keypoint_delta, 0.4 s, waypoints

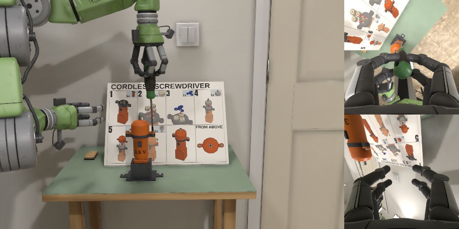R -242 214 1025, 57 6 82, -82 0 57, 47, tips 18 -32 147, 18 32 147, -18 32 147, -18 -32 147. L -68 107 1007, 1 100 1, 59 0 -81, 11, tips 19 16 131, 18 -11 132, -18 -12 131, -18 10 133. Base. Camera 418, 0 21 98, 100 1 0

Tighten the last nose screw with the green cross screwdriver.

R500500500t500500500i500500500m500500500r500500500 L497502504483500503515500493t500486491i501521485m501518487r501480486 B500500500
